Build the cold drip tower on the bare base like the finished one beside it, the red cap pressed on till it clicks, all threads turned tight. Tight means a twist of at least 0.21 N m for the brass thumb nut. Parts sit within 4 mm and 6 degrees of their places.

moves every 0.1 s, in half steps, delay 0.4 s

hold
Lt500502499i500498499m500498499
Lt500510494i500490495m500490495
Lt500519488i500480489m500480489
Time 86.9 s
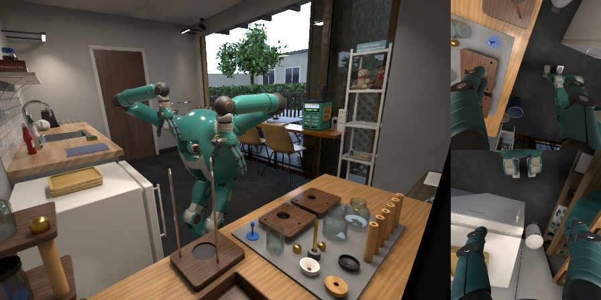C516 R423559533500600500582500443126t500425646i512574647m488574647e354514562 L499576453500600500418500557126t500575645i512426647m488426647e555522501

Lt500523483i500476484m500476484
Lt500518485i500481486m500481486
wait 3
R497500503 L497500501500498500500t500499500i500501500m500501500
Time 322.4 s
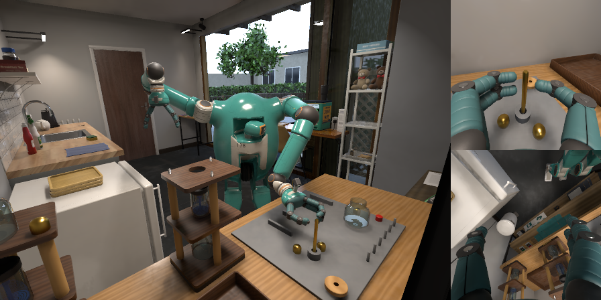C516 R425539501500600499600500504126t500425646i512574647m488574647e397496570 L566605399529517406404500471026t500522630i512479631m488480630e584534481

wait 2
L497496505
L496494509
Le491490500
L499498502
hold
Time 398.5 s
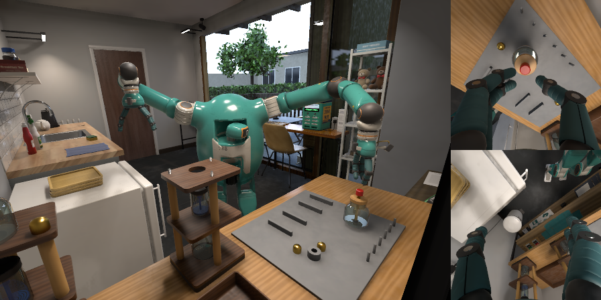C516 R401539489500600499600500504126t500425646i512574647m488574647e373496558 L621585436501600500484500401031t500525645i512476647m488476646e628507507

hold
L512512517500496500500t500504500i500496500m500496500
L524528538500492500500e519498531
L538542555499488502500m500496500
L545554565499484502500
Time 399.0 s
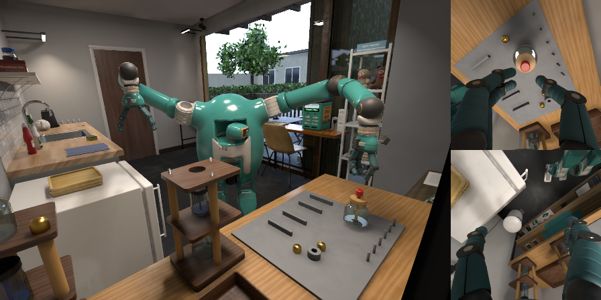C516 R401539489500600499600500504126t500425646i512574647m488574647e373496558 L621582436501600500506500400031t500525645i512476647m488476646e628505508

L543568564500482500500
L535584554500482500500
L523590535499482502500
L514588522500484500500
L507568510500488500500
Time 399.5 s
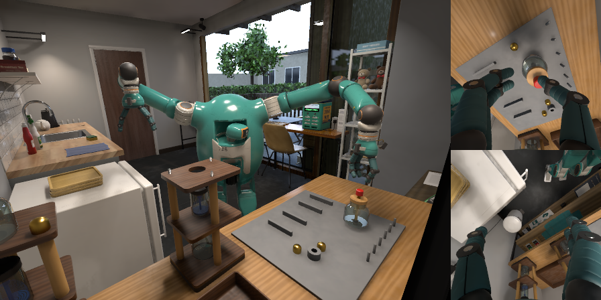C516 R401539489500600499600500504126t500425646i512574647m488574647e373496558 L628590447500600500515500401039t500529645i512472647m488472647e633507517

L503544503500492500500
L500522500500496500500
hold
hold
hold
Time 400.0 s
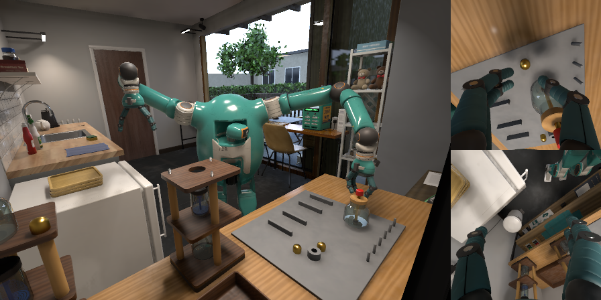C516 R401539489500600499600500504126t500425646i512574647m488574647e373496558 L634613456500600500530500405039t500529645i512472647m488472647e636513519

hold
L497522501
L497544501e492514479
L498558499e490520473
L498556499e492526474
L499552502e494526480
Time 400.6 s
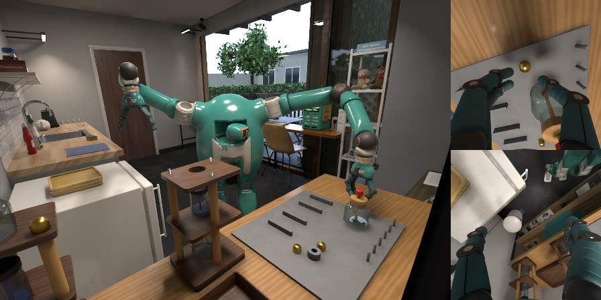C516 R401539489500600499600500504126t500425646i512574647m488574647e373496558 L634616456500600500532500405039t500529645i512472647m488472647e636515518

L501534498e495518487
L500518500
hold
hold
hold
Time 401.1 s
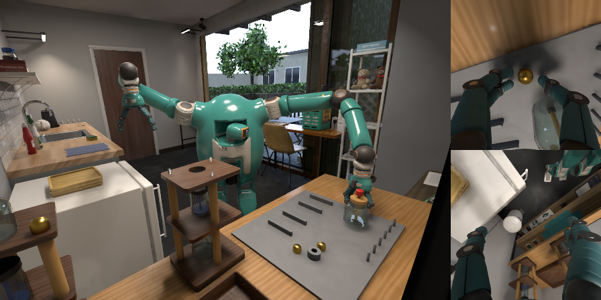C516 R401539489500600499600500504126t500425646i512574647m488574647e373496558 L634630456500600500532500405039t500529645i512472647m488472647e634520511

hold
Lt500496500i500505500m500505500
hold
Lt500496500i500505500m500505500
Lt500496500i500505500m500505500
Lt500496500i500505500m500505500
Lt500496500i500505500m500505500
Lt500496500i500505500m500505500
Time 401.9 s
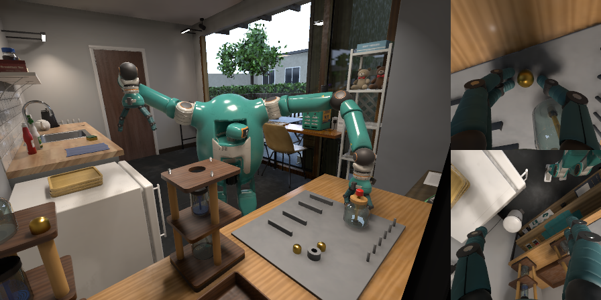C516 R401539489500600499600500504126t500425646i512574647m488574647e373496558 L634632456500600500532500405034t500526645i512475647m488475647e633522511

Lt500496500i500505500m500505500
Lt500501500i500501500m500505500
Lm500505500
Lt500495498i500505498m500503499
Lt500484495i500512496m500508497
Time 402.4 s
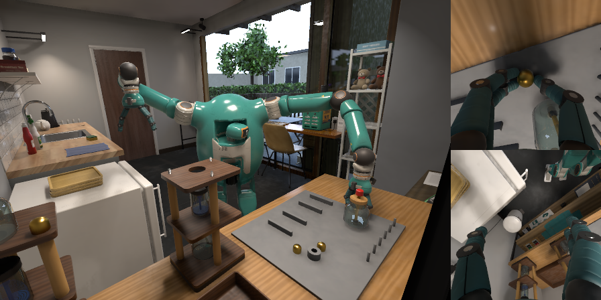C516 R401539489500600499600500504126t500425646i512574647m488574647e373496558 L634632456500600500532500405022t500521645i512481647m488482647e633522511

Lt500480493i500514495m500510495
Lt500483493
L500488500t500483493i500515494m500511495
L500464500
L500438500500492500500t500483493i500516494m500512495
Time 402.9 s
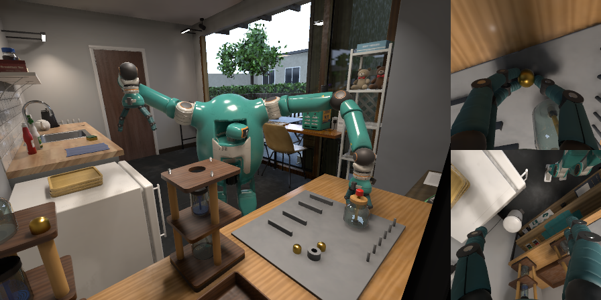C516 R401539489500600499600500504126t500425646i512574647m488574647e373496558 L634632456500600500532500405018t500520645i512483647m488486647e633522511

L500416500500480500500
L494402499500468500500t500481492i500517493m500513495
L486398496500458500500t500479491i500519493m500515494
L471402487501454503500t500478490i500520492m500516493
L449414476501452503500e488464497
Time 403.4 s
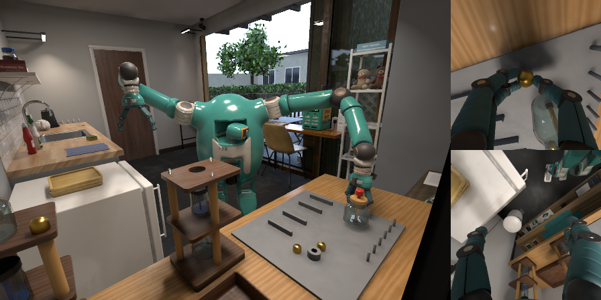C516 R401539489500600499600500504126t500425646i512574647m488574647e373496558 L634624456500600500534500406017t500519645i512483647m488486646e634518514

L433424469502452501500e482470481
L426430466500454500500e480474473
L423434467500456500500
L421434466500456500500
L420432463500454500500
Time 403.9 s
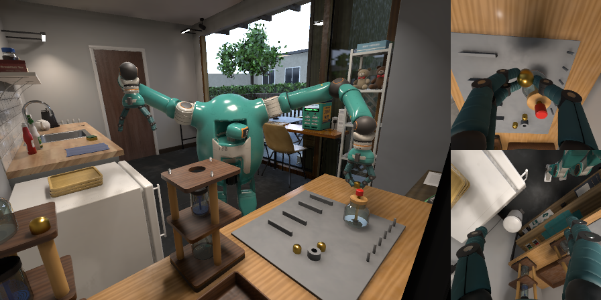C516 R402539490500600499600500504126t500425646i512574647m488574647e373496558 L627598453500600500567500426016t500518645i512483647m488486646e635507521

L422434464502454501500
L419434465501454503500
L421434466499454502500e451462462
L422434464500454500500e448462465
L424434465500454500500e445468461
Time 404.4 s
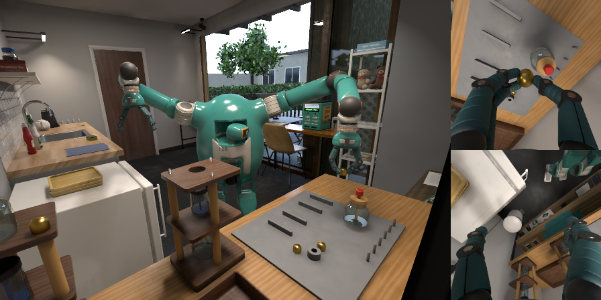C516 R401539489500600499600500504126t500425646i512574647m488574647e373496558 L606579444501600500592499461016t500518645i512483647m488486646e628500512

L423438467500454500500e442472462
L423434467499456502500e437470464
L425434467499458502500
L427440468500458500500
L440450472500464500500
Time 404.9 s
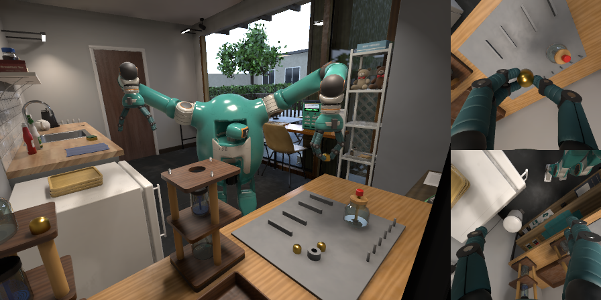C516 R401539489500600499600500504126t500425646i512574647m488574647e373496558 L584561434500600500600500504016t500518645i512483647m488486646e614490501

L458464481500476500500
L476480489500486500500
L491492496
hold
hold
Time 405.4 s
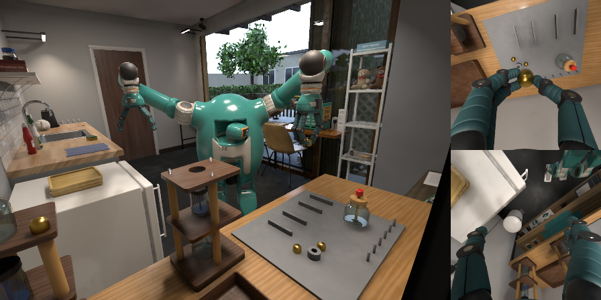C516 R401539489500600499600500504126t500425646i512574647m488574647e373496558 L565544425500600500591500542016t500518645i512483647m488486646e597484492

B503498496
B510493484
B519487467
B528480452
B534475441
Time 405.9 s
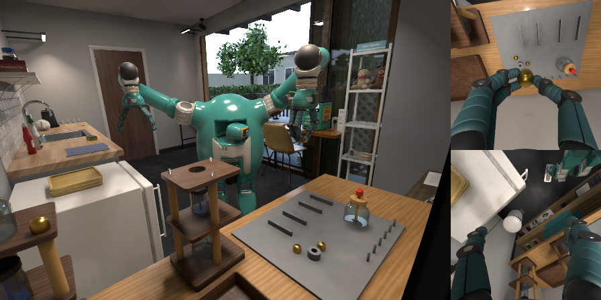C516 R401539490500600499600500504126t500425646i512574647m488574647e373496558 L561542423500600500588500548016t500518645i512483647m488486646e593483491

B537473435
B537473435
B534475441
B529479451
B520486465
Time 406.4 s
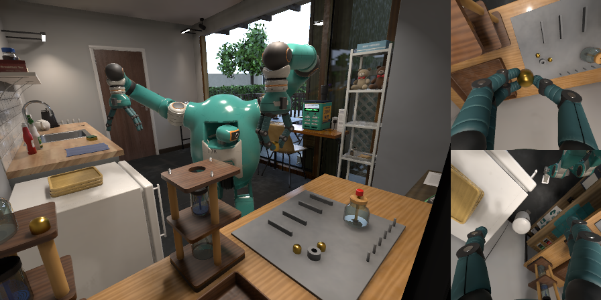C516 R382539493500600499599500488126t500425646i512574647m488574647e366496564 L529542402500600500595500533016t500518645i512483647m488486646e575483468

B510493482
hold
hold
hold
hold
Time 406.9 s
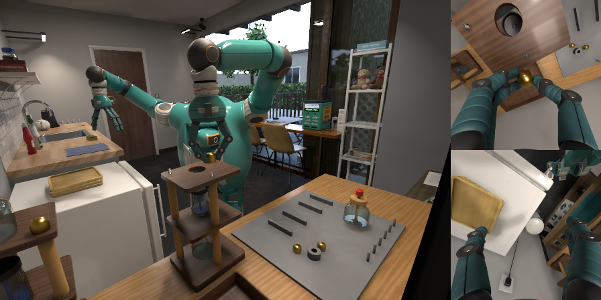C516 R360540501500600499595500469126t500425646i512574647m488574647e358496575 L488542384501600500599499514016t500518645i512483647m488486646e543483438

hold
hold
hold
hold
hold
